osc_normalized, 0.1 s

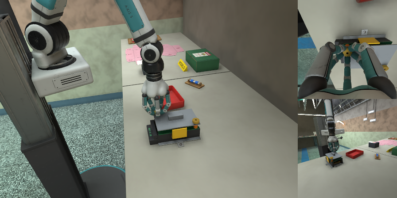R 359 -252 97, 0 -1 -100, 22 -97 0, 21, tips 0 -19 146, 17 -6 146, 11 15 146, -10 15 146, -17 -6 146. Base. Camera 63 -825 555, 36 77 -52, 88 -47 -9

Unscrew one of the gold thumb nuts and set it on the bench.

[0.000, 0.000, 0.000, 0.000, 0.000, 0.311, 0.93, 0.000, 0.000, 0.000, 0.000, 0.000, 0.000, 0.000, 0.000, 0.000, 0.000, 0.000, 0.000, 0.000, 0.000, 0.000, 0.000, 0.000, 0.000]
